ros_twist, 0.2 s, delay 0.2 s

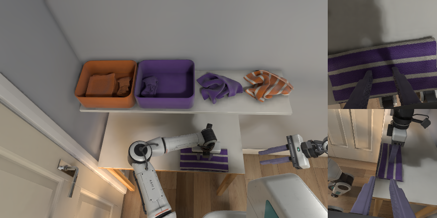R 399 -132 940, 0 77 -64, 100 0 0, 32. L 443 113 788, 0 0 -100, -2 -100 0, 44. Base. Camera 61 202 1923, 51 11 -86, 6 -99 -8

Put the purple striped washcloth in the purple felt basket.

right_twist: {linear: {x: 0.000, y: 0.000, z: 0.000}, angular: {x: 0.00, y: 0.00, z: 0.00}}
right_gripper: {position: 0.032}
left_twist: {linear: {x: -0.001, y: 0.000, z: -0.029}, angular: {x: 0.00, y: 0.00, z: 0.00}}
left_gripper: {position: 0.044}
cmd_vel: {linear: {x: 0.000, y: 0.000}, angular: {z: 0.00}}
